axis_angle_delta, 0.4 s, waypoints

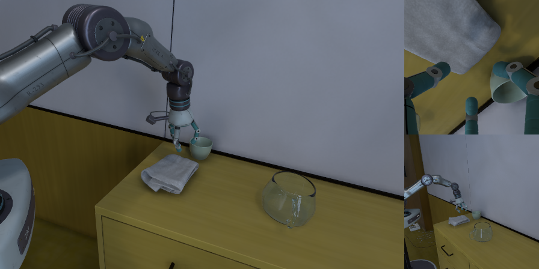R 530 193 849, 20 8 -98, 66 72 19, 52, tips 0 -32 123, 28 16 123, -28 16 123. Camera 229 -391 1180, 49 77 -41, 87 -48 13

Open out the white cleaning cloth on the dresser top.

position: -3.0 -2.7 -0.5; rotation: 0.06 0.25 -0.97 28.2; gripper: 5.2; thumb: 0.0 0.0 0.0; index: 0.0 0.0 0.0; middle: 0.0 0.0 0.0
